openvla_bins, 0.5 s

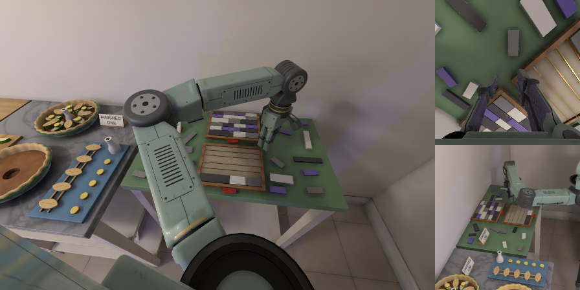R 189 -14 629, 0 67 74, -77 47 -43, 38. Base. Head 22 48. Camera 1314, 0 -67 -74

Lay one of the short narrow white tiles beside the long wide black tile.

158 85 177 127 196 205 80 128 128 128 128 128
